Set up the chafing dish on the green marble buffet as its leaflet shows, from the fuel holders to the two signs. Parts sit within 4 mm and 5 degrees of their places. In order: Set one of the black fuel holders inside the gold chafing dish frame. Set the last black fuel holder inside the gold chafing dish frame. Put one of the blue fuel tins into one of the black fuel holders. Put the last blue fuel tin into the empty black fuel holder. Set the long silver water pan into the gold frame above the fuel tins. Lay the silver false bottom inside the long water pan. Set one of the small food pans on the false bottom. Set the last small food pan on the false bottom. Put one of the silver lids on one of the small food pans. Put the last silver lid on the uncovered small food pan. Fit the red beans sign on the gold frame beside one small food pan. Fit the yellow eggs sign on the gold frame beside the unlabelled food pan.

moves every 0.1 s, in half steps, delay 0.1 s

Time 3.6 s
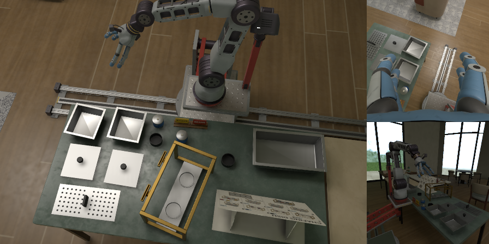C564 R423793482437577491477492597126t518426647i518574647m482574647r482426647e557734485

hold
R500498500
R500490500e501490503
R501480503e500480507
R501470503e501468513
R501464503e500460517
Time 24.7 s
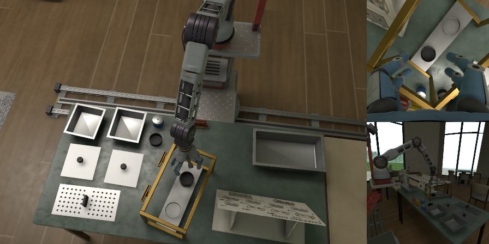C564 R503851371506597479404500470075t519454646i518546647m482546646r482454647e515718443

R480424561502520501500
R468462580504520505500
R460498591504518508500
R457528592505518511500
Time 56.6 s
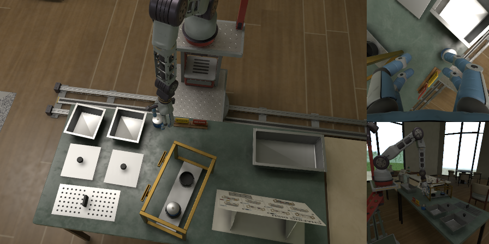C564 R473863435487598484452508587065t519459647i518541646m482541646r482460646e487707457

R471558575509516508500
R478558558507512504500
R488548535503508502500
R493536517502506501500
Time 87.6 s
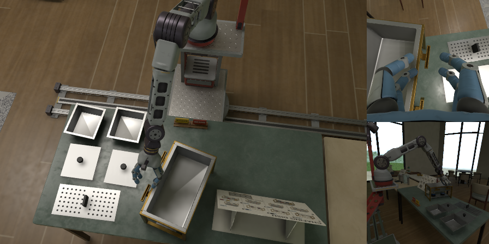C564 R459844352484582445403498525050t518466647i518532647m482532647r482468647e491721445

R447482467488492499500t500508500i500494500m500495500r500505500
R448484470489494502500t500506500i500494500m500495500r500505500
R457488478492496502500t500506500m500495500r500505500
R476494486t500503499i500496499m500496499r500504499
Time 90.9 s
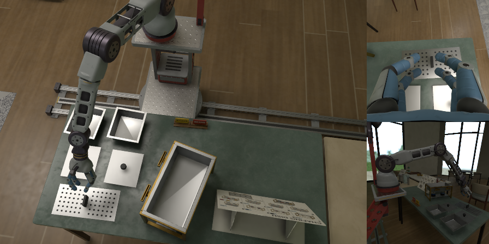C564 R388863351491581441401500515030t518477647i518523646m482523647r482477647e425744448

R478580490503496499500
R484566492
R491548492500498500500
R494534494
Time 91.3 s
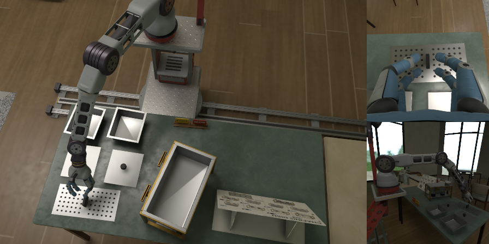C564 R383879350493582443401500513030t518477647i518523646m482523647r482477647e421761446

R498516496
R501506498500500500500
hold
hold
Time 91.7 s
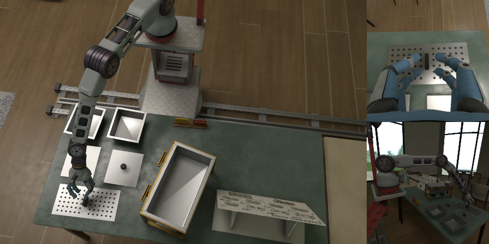C564 R383882349493582443401500512030t518477647i518523646m482523647r482477647e420766446

hold
R502518494
R502538487
R502556482
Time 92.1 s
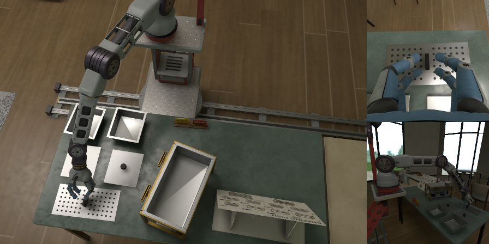C564 R383884348493582443401500512030t518477647i518523646m482523647r482477647e421768446

R501558481
R498554484
R499540487
R499520494500500500500
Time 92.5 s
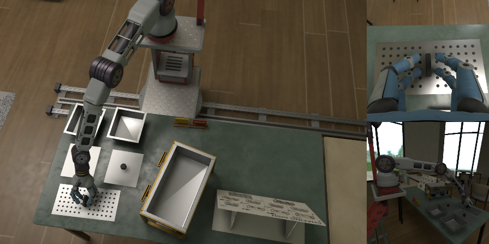C564 R383895345493582443401500512030t518477647i518523646m482523647r482477647e422782445

R499508497
hold
Rt500502500i500499500m500498500r500502500
Rt500505500i500496500m500495500r500505500
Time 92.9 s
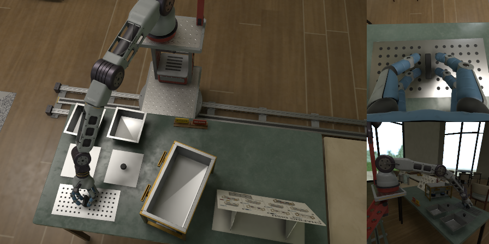C564 R383897345493582443401500512030t518477647i518523646m482523647r482477647e422787446

hold
Rt500505500i500496500m500495500r500505500
Rt500505500i500496500m500495500r500505500
Rt500505500i500496500m500495500r500505500
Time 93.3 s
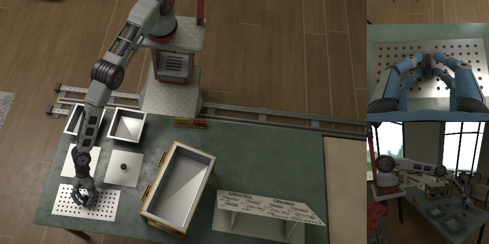C564 R383897344493582443401500512020t518483647i518519646m482517647r482483647e422787446

Rt500505500i500496500m500495500r500505500
Rt500505500i500496500m500495500r500505500
Rt500505500i500496500m500499500r500505500
Rt500499500i500496501r500501500
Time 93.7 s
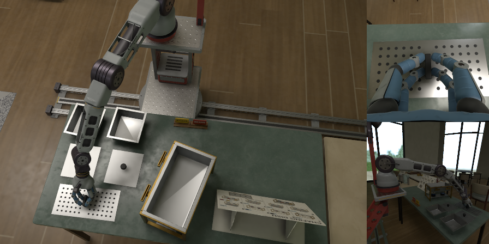C564 R383897344493582443401500512010t518488647i518514646m482514647r482488647e422787446

Rt500502499i500499500m500497499r500502499
Rt500509496i500490496m500487495r500511495
Rt500516493i500481490m500478490r500521490
Rt500520491i500475487m500472486r500527486
Rm500473486
Rt500518491r500525487
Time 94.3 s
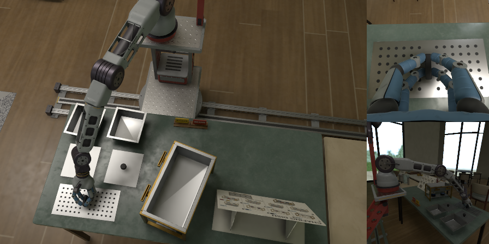C564 R383897344493582443401500512006t518490646i518512646m482512647r482490646e422787446

hold
hold
R500478500500498500500
R503454499500494500500
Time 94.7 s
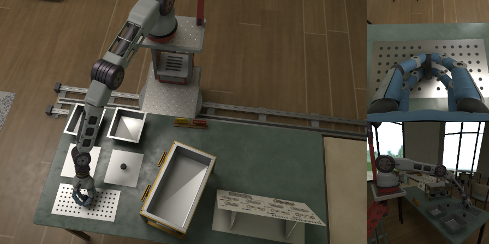C564 R383897345493582443401500512006t518490646i518512646m482512647r482490646e422787446

R506422499500490500500
R513406502500484500500
R523394501500480500500
R535394505500476500500
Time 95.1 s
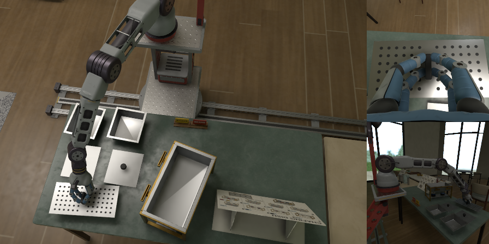C564 R385882345498582443400500504006t518490646i518512646m482512647r482490646e421773445

R550398505500474500500
R560402504500472500500
R570412504503470499500
R577420504503470499500
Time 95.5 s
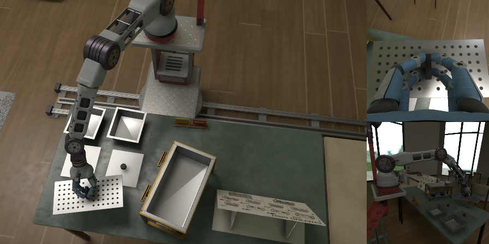C564 R396861345508582443401500485006t518490646i518512646m482512647r482490646e423753447

R583426505500468500500
R590432505500468500500
R592438506500466500500
R598442505501466498500
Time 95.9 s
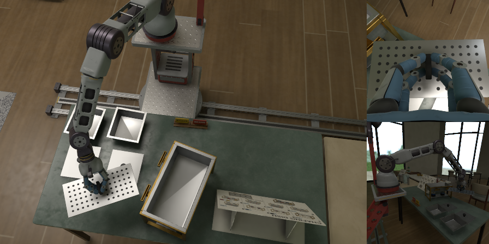C564 R413847346520582447407499464006t518490646i518512646m482512647r482490646e430739448

R598446505501466498500
R602452506500466500500
R602458506500466500500
R604462507500466500500
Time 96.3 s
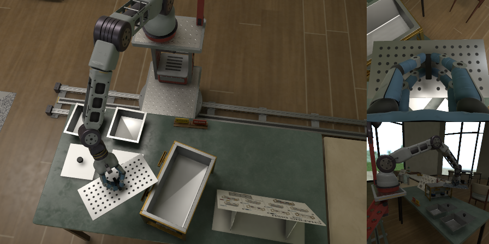C564 R434837348532582453418499443006t518490646i518512646m482512647r482490646e438730449

R608468505500468500500
R609474506501468498500
R609482506501468498500
R609488506500470500500i500475486
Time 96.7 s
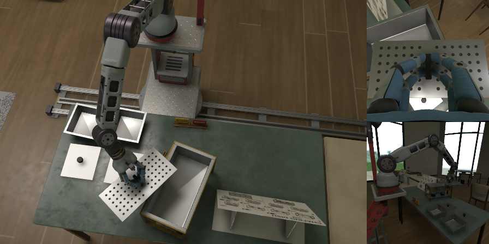C564 R456831349542582462433500426006t518490646i518512646m482512647r482490646e447725448

R612494505500472500500
R612500505500472500500
R608510505500474500500
R602520506501478498500
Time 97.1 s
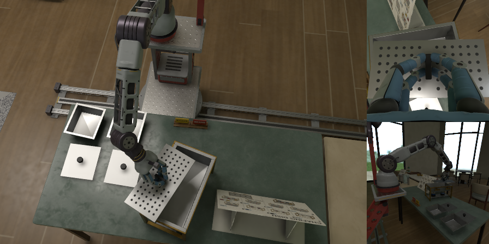C564 R478831350549582471449500414006t518490646i518512646m482512647r482490646e457725446

R582530504501482498500
R558538503500486500500
R532538502
R515530503498496499500
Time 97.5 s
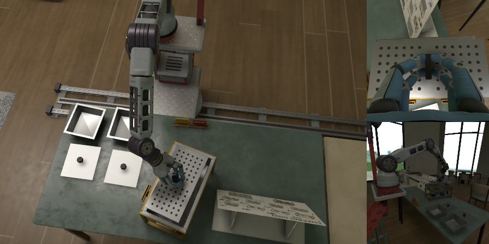C564 R494837351552582477459500409006t518490646i518512646m482512647r482490646e465730443

R502518501
hold
hold
R500498500
hold
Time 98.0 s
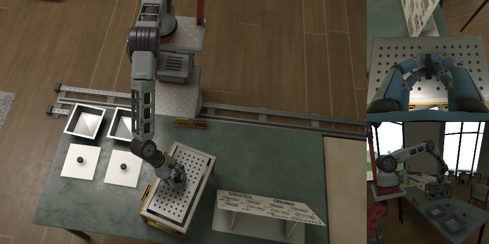C564 R495840351553582477460500408006t518490646i518512646m482512647r482490646e466733442

hold
hold
R499516502
R499536504500498500500
R499560504
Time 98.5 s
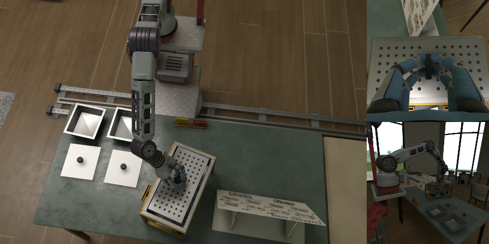C564 R495843351553582477461500408006t518490646i518512646m482512647r482490646e466734442

R499568502
R500568500
R500560500500500500500
R500548500
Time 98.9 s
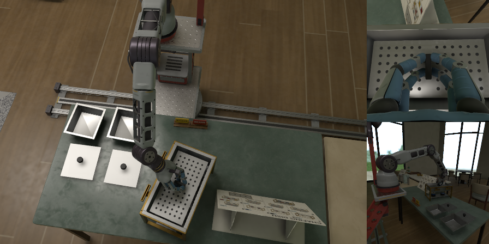C564 R495856352553582478461500408006t518490646i518512646m482512647r482490646e465742438

R500538500
R500528500
R499524502
R500522500
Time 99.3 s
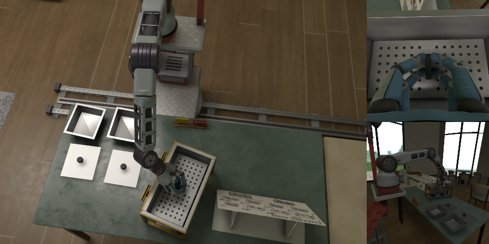C564 R495864352553582478461500408006t518490646i518512646m482512647r482490646e465749436

R498520499
hold
hold
hold
R500498500
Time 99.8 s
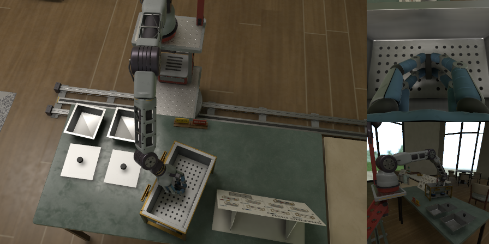C564 R495867352553582478461500408006t519490646i518512646m482512646r482490646e465752436

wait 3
R500500500t500515493i500478489m500477489r500521490
Rt500506497i500490496m500490496r500509496
Rt500499500i500500501m500500501r500501500
Ri500501500m500501500r500499500
hold
Rt500500499i500500499m500500499r500500499
Rt500498499i500502499m500502499r500498499
Rt500493500i500506500m500506500r500494500
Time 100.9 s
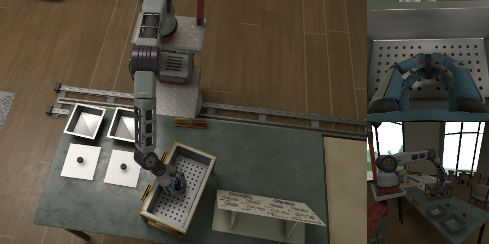C564 R495866352553582478461500408011t519488646i518515646m482514647r482488646e465752436

Rt500491500i500508500m500508500r500491500
Rt500494500i500506500m500505500r500494500
Rt500498500i500502500m500501500r500497500
Ri500499500
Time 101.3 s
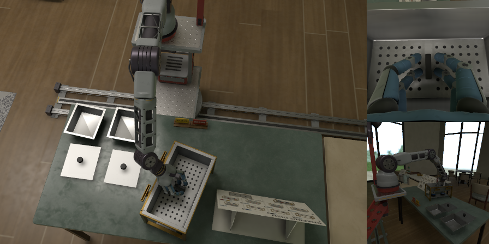C564 R495866352553582478461500408025t519480646i518521646m482520647r482480646e465752436

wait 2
R502482501
R502460501t500498500i500502500m500502500r500498500
R502432501t500494500i500505500m500506500r500494500
R501416506t500498500i500502500m500502500r500498500
R504406519t500496500i500504500m500504500r500496500
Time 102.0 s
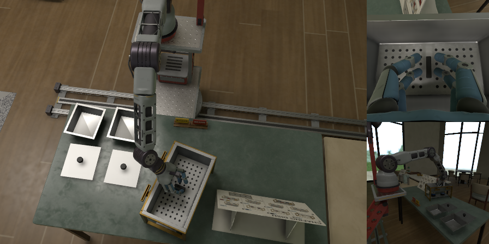C564 R495859352553582478461500408028t519478646i518522646m482522647r482478646e465746437

R507410533t500498500
R506430545t500495500i500505500m500506500r500494500
R505450549t500493500i500508500m500508500r500492500
R505468542t500490500i500510500m500510500r500490500
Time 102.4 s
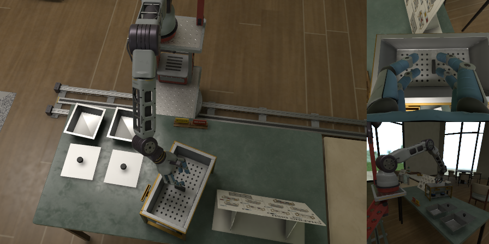C564 R496842357553582477461500408036t519474646i518526646m482526647r482474646e466729444

R504478529t500489500i500511500m500511500r500489500
Rt500489500i500512500m500512500r500488500
R499498504t500489500i500512500m500512500r500488500
Rt500489500i500512500m500512500r500488500
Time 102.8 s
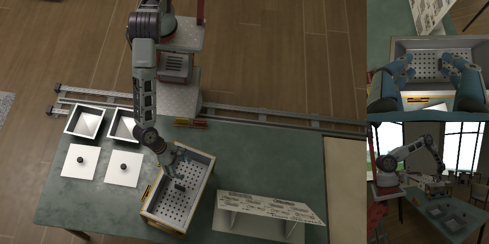C564 R497837364553582478461500408061t519461647i518538646m482538647r482462647e467721448

R499500502t500489500i500511500m500511500r500489500
Rt500493500
hold
B500507500
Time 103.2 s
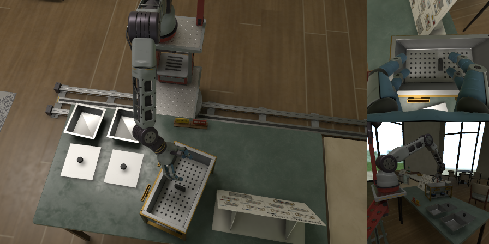C564 R497837364553582478461500408087t519448647i518551646m482551647r482449647e467721448

B500521500
B500538500
B500551499
B500559499
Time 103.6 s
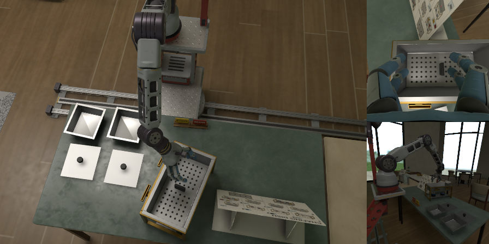C564 R504837363553582478461500408089t519447647i518553646m482553647r482447647e474721446

B500561499
B500556500
B500546499
B500532499
